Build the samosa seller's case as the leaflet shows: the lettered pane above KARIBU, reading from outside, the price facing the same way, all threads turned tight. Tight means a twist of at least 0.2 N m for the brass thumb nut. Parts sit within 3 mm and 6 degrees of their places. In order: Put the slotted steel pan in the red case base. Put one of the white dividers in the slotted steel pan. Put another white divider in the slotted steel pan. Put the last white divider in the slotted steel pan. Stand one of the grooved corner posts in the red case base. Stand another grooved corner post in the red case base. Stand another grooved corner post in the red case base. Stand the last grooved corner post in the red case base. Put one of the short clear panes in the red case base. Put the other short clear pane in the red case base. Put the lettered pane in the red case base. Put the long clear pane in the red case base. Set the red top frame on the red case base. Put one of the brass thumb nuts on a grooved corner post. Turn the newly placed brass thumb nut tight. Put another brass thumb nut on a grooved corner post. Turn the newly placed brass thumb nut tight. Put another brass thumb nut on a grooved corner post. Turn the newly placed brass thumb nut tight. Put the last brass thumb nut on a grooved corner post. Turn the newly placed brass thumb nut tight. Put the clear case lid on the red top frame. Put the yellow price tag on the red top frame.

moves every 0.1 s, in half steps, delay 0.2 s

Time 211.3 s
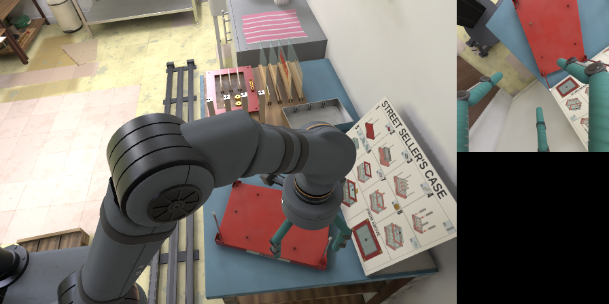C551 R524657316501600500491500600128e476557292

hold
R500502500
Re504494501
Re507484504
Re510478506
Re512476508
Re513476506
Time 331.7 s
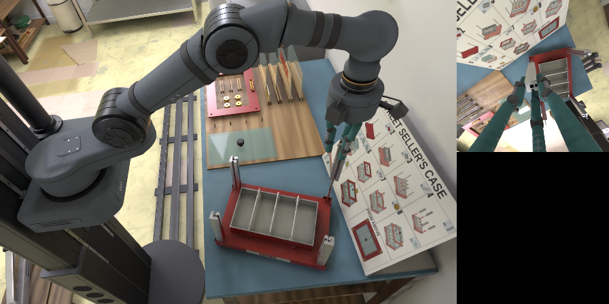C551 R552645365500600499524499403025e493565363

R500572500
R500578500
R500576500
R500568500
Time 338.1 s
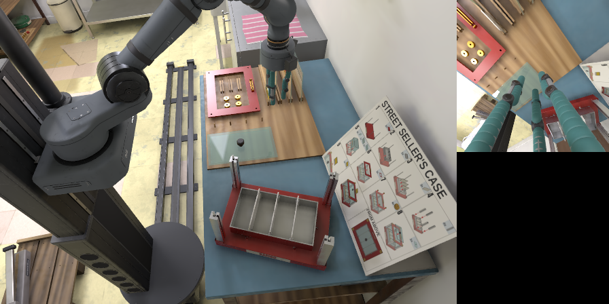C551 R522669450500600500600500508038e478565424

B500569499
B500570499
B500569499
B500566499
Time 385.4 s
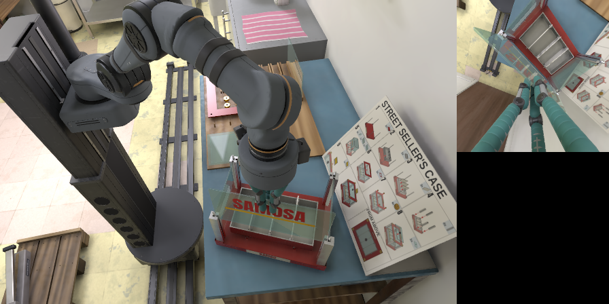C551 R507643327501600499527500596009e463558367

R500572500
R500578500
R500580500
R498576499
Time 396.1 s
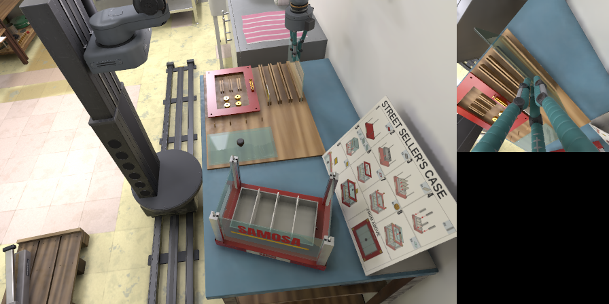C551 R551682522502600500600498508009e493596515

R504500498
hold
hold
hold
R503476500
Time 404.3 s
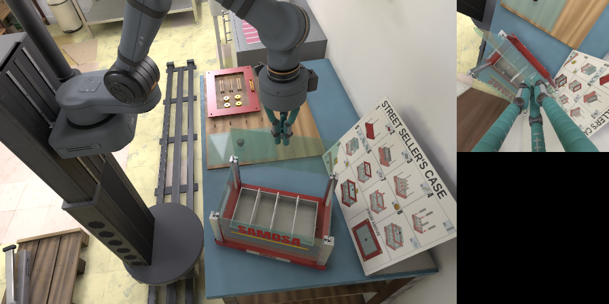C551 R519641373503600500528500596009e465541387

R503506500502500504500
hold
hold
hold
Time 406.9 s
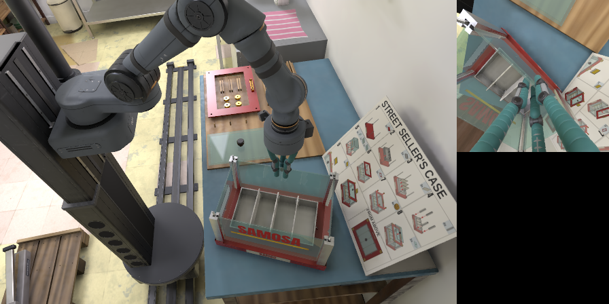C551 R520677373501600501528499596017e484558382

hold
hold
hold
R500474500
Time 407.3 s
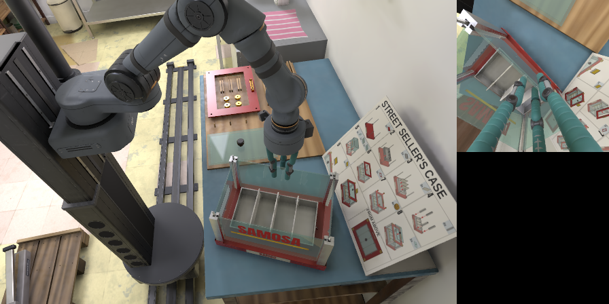C551 R520677373501600501528499596028e484558382

R500446500
R500432500
R499434502
R498454514500502500500
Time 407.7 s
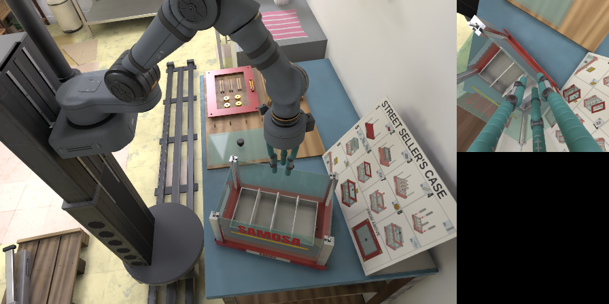C551 R520670373501600501528499596028e481554383

R495480533500508500540
R493504560499514502540
R489516583499520502540
R486524599500524500540
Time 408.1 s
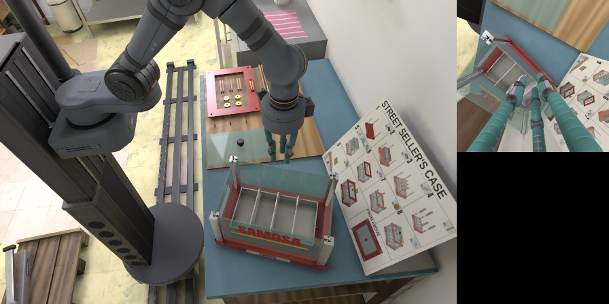C551 R519662379501600500533499594033e476549389

R484526605500526500534
R483526609500528500500
R483526609500528500500
R484526610502526501500
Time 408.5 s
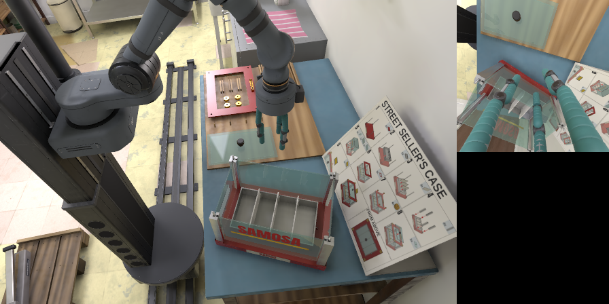C551 R516667399501600500548500588062e477549400

R484526610502526501500
R483528609500528500500
R483528609500528500500
R484526610500526500500
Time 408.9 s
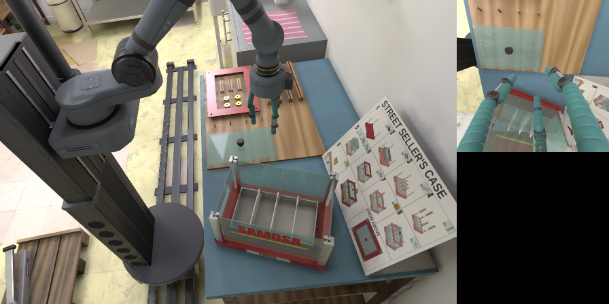C551 R512673425500600500567500574074e478552421

R486526609501526498500
R486526609501528498500
R486526609500528500500
R483526609500526500500
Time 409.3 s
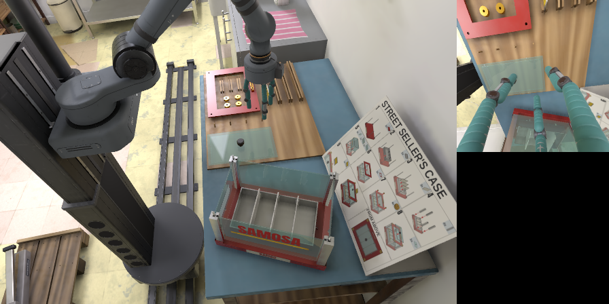C551 R509679449500600500581500559074e477557438

R483526609501526498500
R483526609503528500500
R486526609503528500500
R486528609500526500500
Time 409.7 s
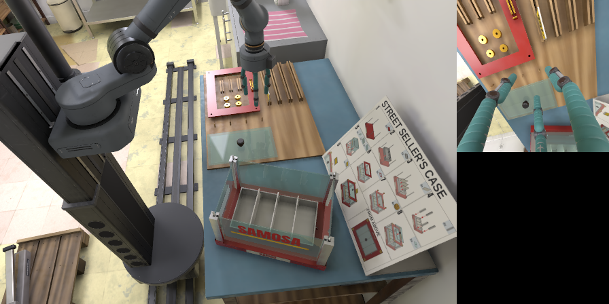C551 R506685473500600500591500542074e474565455

R484528610500526500500
R484526610501526498500
R485526606501526498500
R487524592501522498500
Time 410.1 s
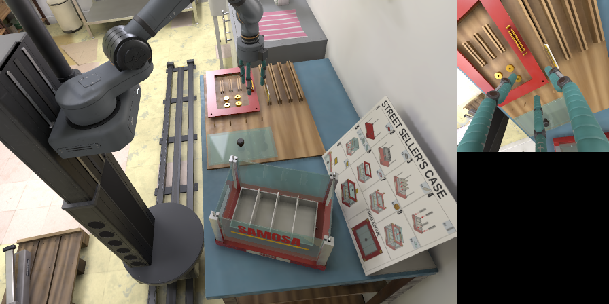C551 R502691497499600499597501523074e470575471

R492522574501518498500
R495526549501512498500
R498530527501506498500
R501520508
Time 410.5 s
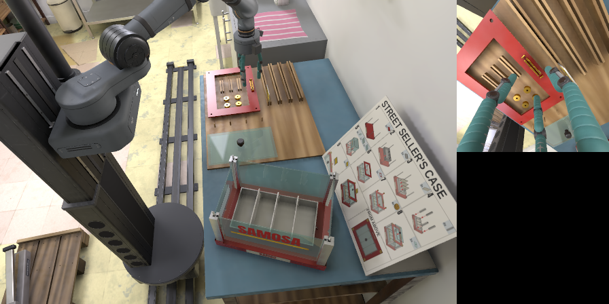C551 R500695512499600499600501510074e467585479

hold
R501500498
hold
hold
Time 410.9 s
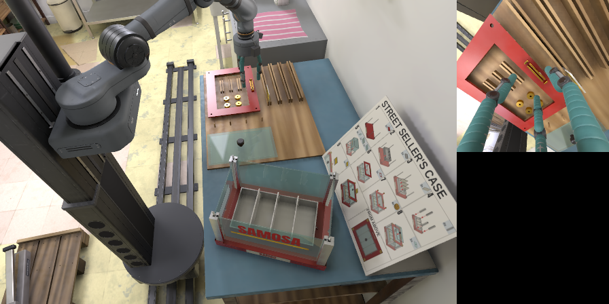C551 R500699514500600500600500508074e467590481

hold
hold
R502500501
hold
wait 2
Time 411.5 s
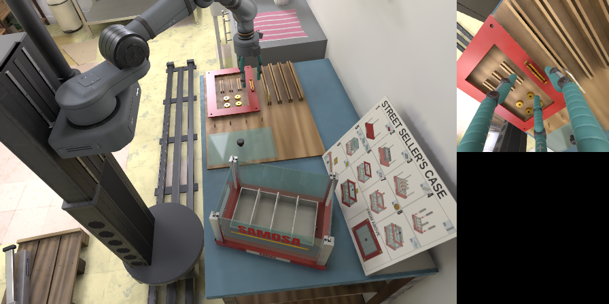C551 R500699514500600500600500508074e467590481

R500520500
R500538503
R500544503
R500538503
R500534500
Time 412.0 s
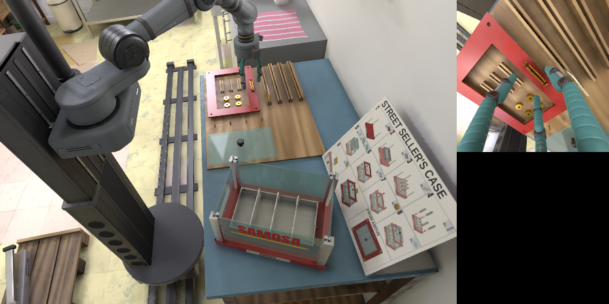C551 R500703514500600500600500508074e467594481

R500528500
R500518500
hold
hold
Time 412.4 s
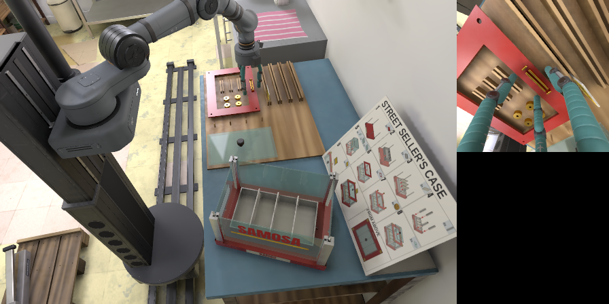C551 R500711514500600500600500508074e468601482

R500498500501500498460
R500500500500500500460
R500500500500500500460
R502500501500500500460
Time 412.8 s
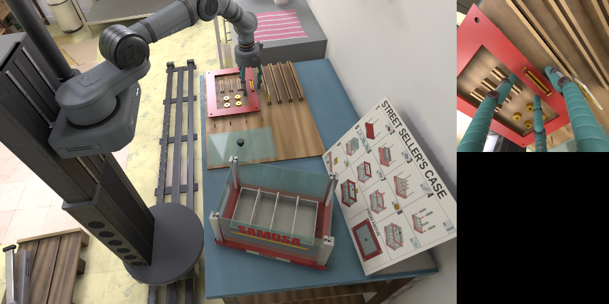C551 R500711514500600500600500508074e467600482

R500500500500500500460
R500500500500500500490
R500500500500500500490
R500500500500500500490
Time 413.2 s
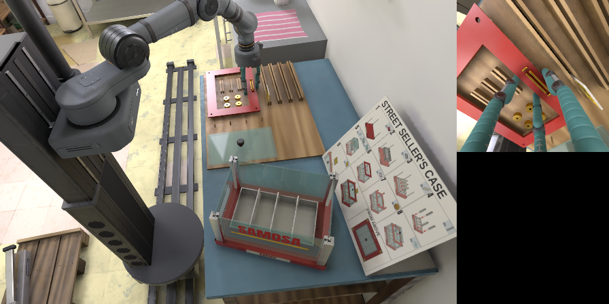C551 R500711515500600500600500508058e467601482

hold
hold
R500476500
R500448500
R500422500
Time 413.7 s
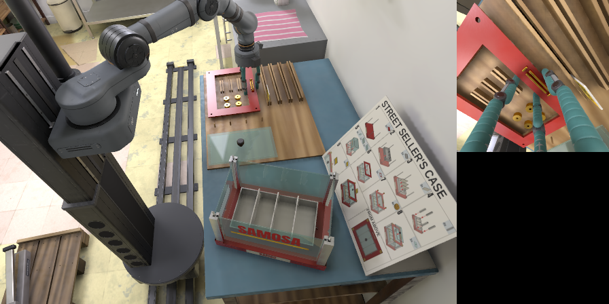C551 R500711515500600500600500508057e467601482

R499408492500500503500
R507402474500494503500
R515404449500488503500
R524426423499484504500
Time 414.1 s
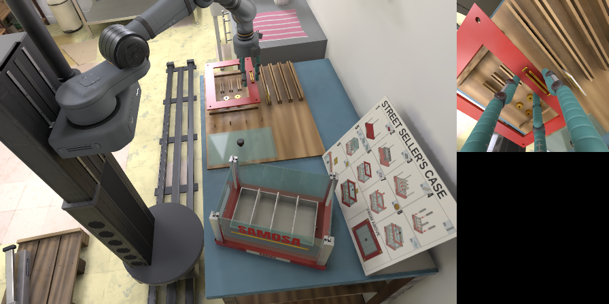C551 R500697514501600500600499509057e466588481

R530448404499480504500
R532464393497476503500
R531468390499474502500
R527470389499476502500
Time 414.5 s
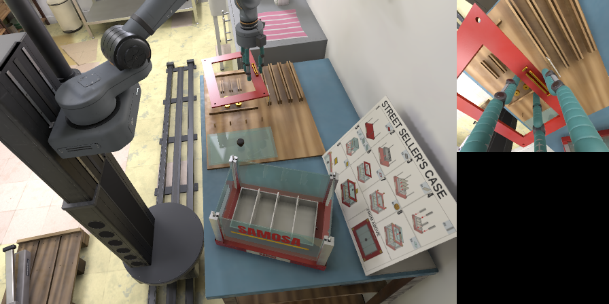C551 R505681500501600501598499521057e468571470

R525470387499476504500
R525470387497474503500
R525470387497474503500
R520470388497476503500
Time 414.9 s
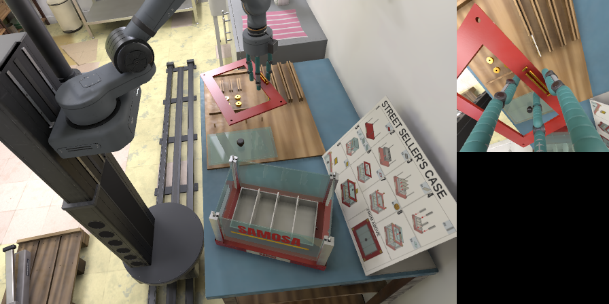C551 R511675476502600501591498540057e473561454

R517470388497476503500
R515470387499474502500
R515470387499474502500
R513470387497476503500
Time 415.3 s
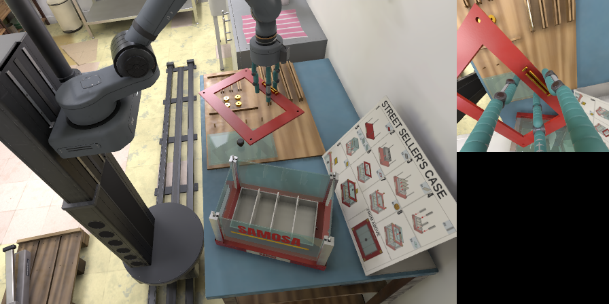C551 R517668449502600500580498560057e475553433

R511470389497476503500
R507470387499474502500
R505470386499474502500
R504470385497474503500
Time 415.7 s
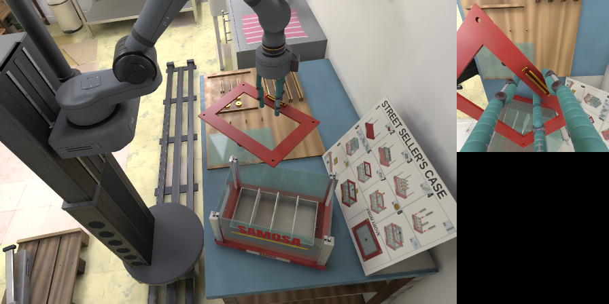C551 R519662424501600501566499575057e475548416

R504472385496474502500
R501472388497474500500
R499470388497474500500
R497470392499476502500
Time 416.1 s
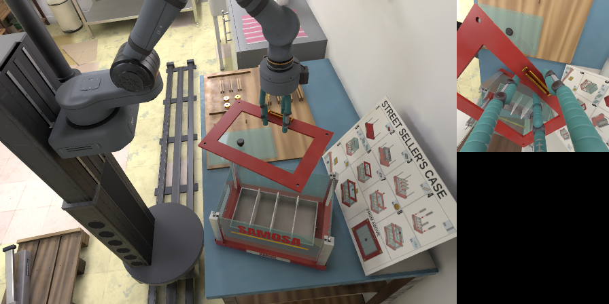C551 R520657402501600501552499586057e474546404

R497478400499478502500
R497496418497482500500
R498516435494484500500
R497532463
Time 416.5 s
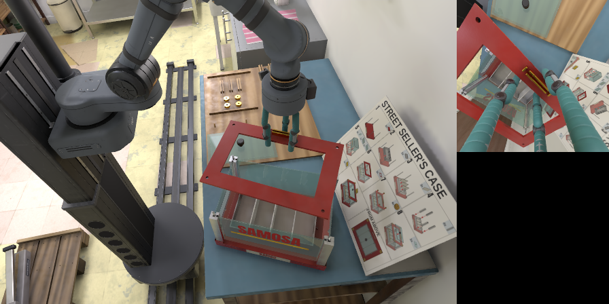C551 R520652379501600502535498594057e471545389

R499538483497496500500
R498526496
hold
hold
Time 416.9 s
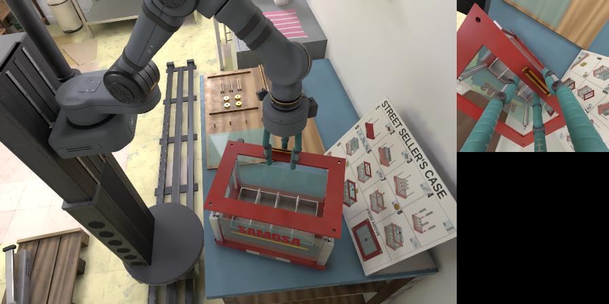C551 R519658370501600501527499596057e474548383

R499496502
R499498502496500502500
R500498500
hold
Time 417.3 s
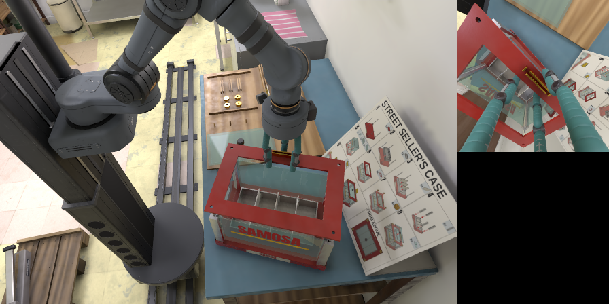C551 R519659370501600501527499596057e474548382

hold
hold
hold
R500496500497500500500
R497496500
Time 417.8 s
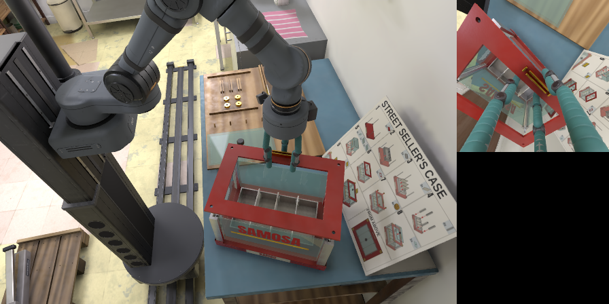C551 R519659370501600500527500596057e475549383

hold
hold
hold
R499516502
R499532504496500502500
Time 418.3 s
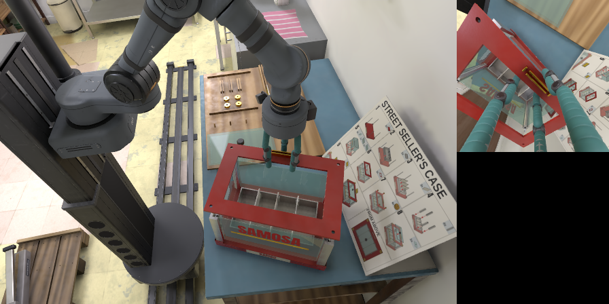C551 R519659370501600500527500596057e474548383

R496530505
R497520503
R497512500
R498510499
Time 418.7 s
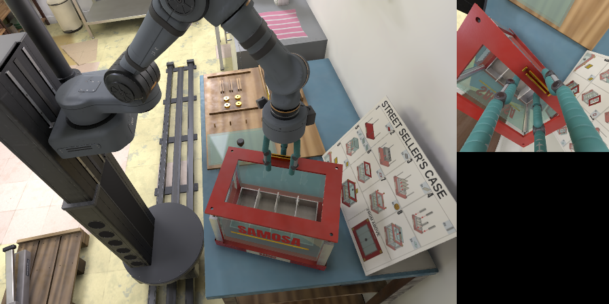C551 R519665371500600499527501596057e477551383

R500508500
R500508500
hold
hold
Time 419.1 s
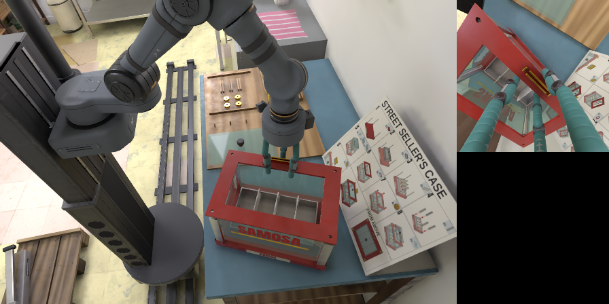C551 R519667370500600499527501596057e479552383

hold
hold
hold
R500504500
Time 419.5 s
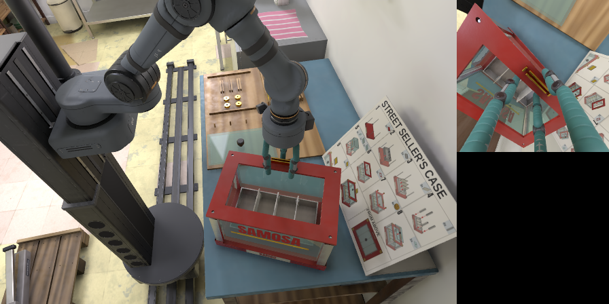C551 R519668371500600499527501596057e479553383

R500510500
R502514501
R502512501
R502510501
hold
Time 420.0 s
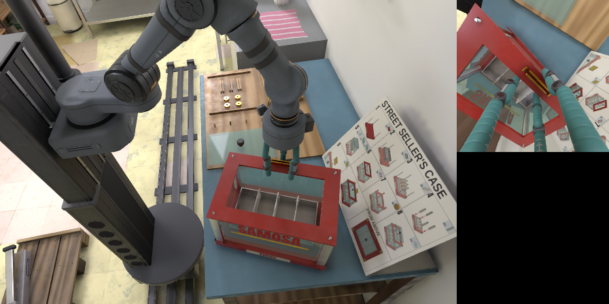C551 R519670371500600499527501596057e480554383

hold
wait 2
R502506501
R502502501
R500502503
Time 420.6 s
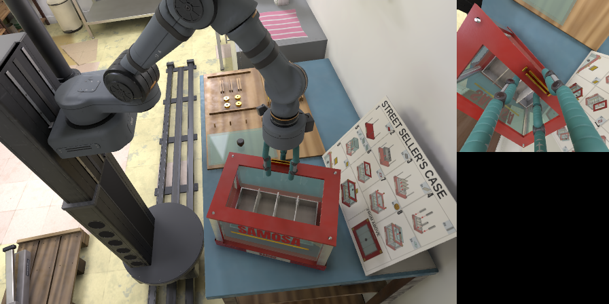C551 R519670371500600499527501596057e480554383

R497500503
hold
R496500502
R497500500
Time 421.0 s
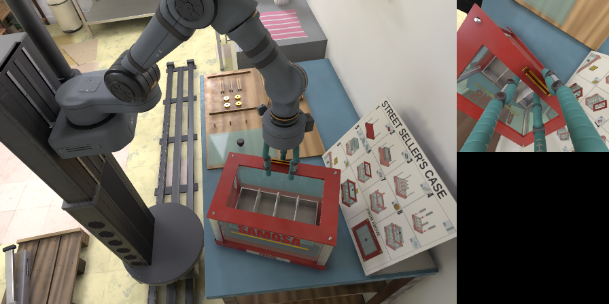C551 R519670371500600499527501596057e480554383

R497500497
R500500497
hold
R503500497
R504500498
R504500501
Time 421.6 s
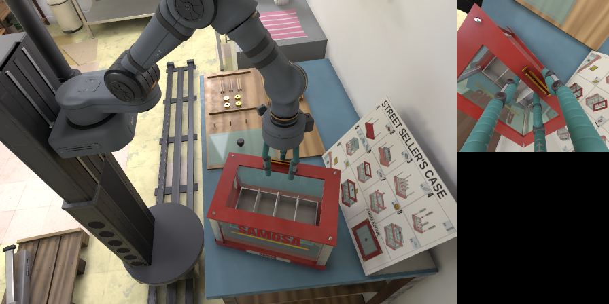C551 R519670370500600498527501596057e480554383

R503498503
R502496504
R500496506
R499498504
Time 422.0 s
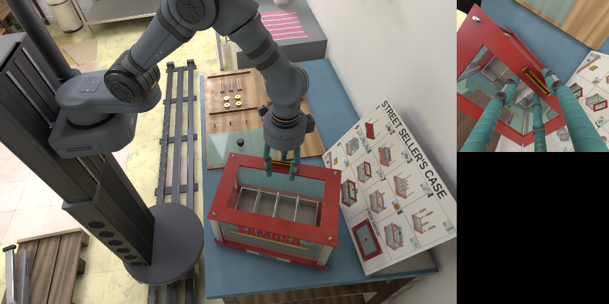C551 R519671370500600499527501596057e480554382

R498498506
R496496505
R496496505
R497498503
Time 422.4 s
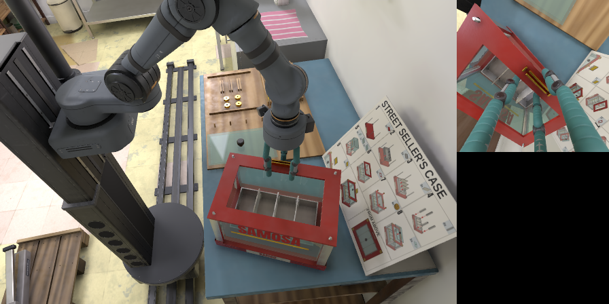C551 R519671371500600499527501596057e480554383

R499500502
R500502500
R500504500
hold
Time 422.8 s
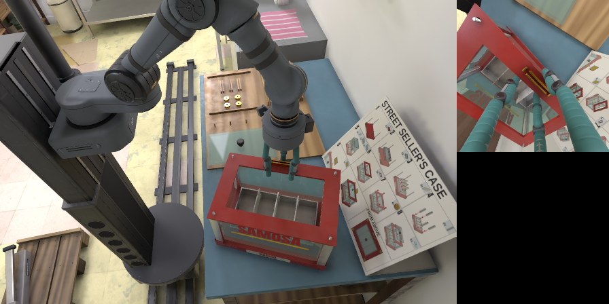C551 R519671371500600499527501596057e481554383

R499500502
hold
hold
hold
R500502500503500500515
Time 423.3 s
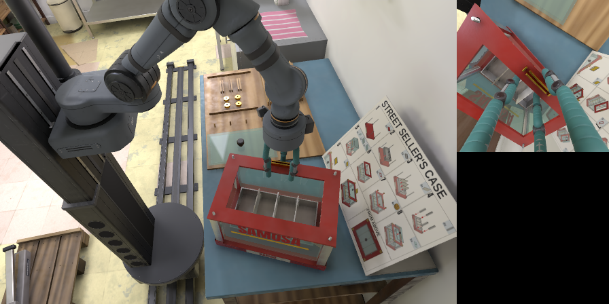C551 R519672371500600499527501596057e481554383

hold
hold
hold
hold
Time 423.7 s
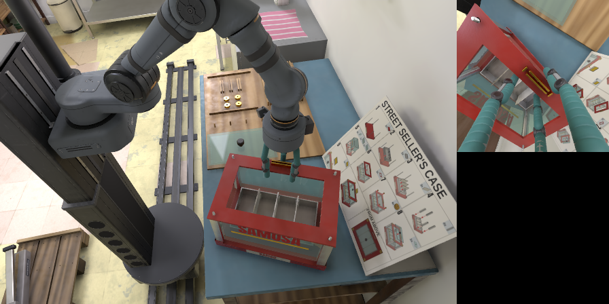C551 R519672371500600500527500596069e481555382

hold
hold
hold
R500472500
R500444500
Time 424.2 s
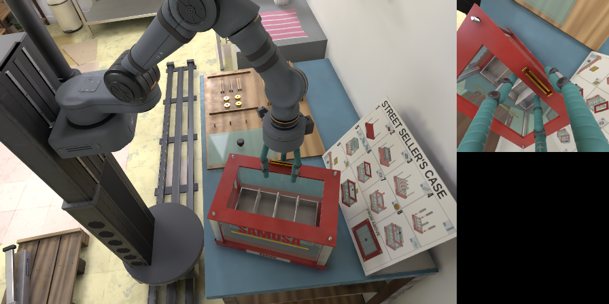C551 R519672371500600500527500596072e481555382

R499432502
R499438504500500500463
R498460517
R494486537
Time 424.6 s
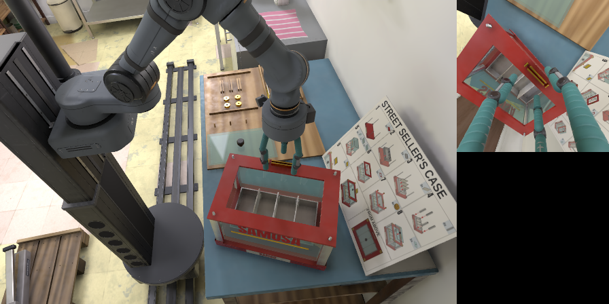C551 R519659371501600500527500596072e475548384

R488512566
R486526590
R481532605
R479534611
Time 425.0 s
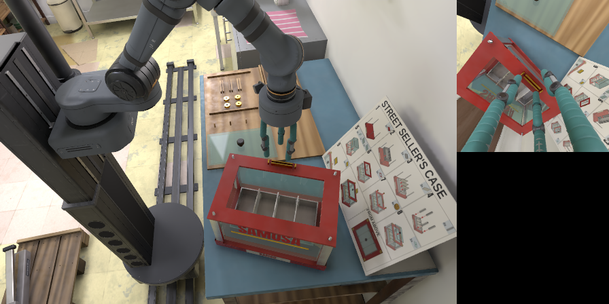C551 R517660384501600500527500596043e474547392

R476536611
R474536610
R473534611
R470534611
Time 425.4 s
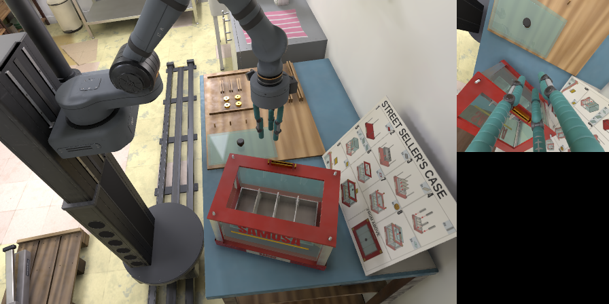C551 R512668408500600500527500596035e475548408

R466534610
R466534608
R463534608
R463534608
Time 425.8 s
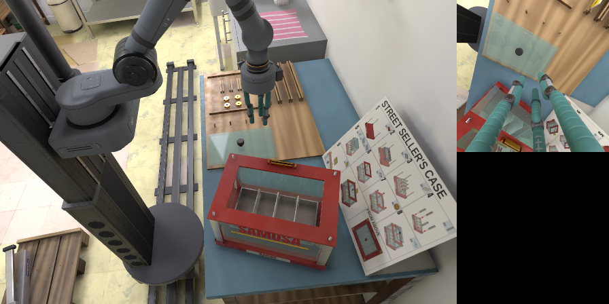C551 R506674429500600500527500596035e476550421

R460534608500498500500
R459534607
R457534605
R454534606
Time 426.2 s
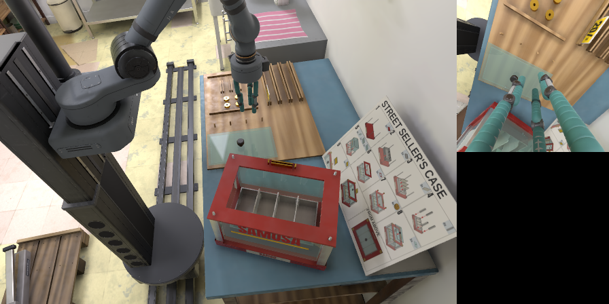C551 R498682452500600499526501596035e475554440

R453534604
R451532603
R448532603
R448532600
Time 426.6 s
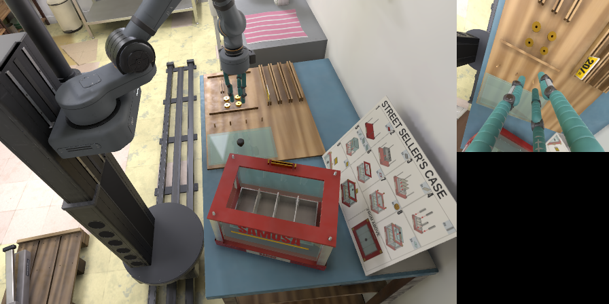C551 R487690478500600499526501596035e468563463

R453528586
R461526570
R475530544
R488532524
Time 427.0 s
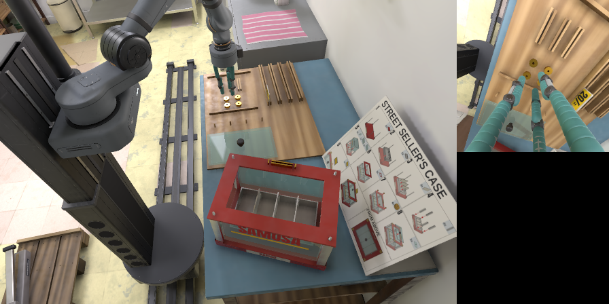C551 R477696495500600499526501596035e461568475

R498520509
R500506503
hold
hold
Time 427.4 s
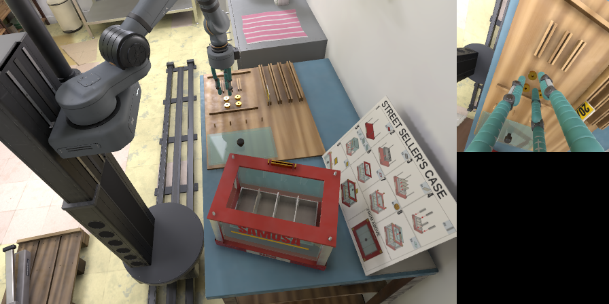C551 R475701500500600500526500596035e459574481

R500500500
hold
hold
R500518500
R498536499
